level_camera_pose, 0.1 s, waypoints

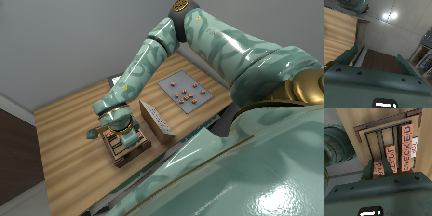R -120 466 168, 0 100 0, -58 0 81, 26. L -520 212 -170, 0 100 0, -76 0 -65, 110. Base. Head -40 56. Camera 560, 0 83 56, 100 0 0
R470617292500600500442500581026 L370553207500600500424500435110 B500500500 E500500

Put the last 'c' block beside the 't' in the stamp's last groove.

R470613292500600500443501582026 E502500
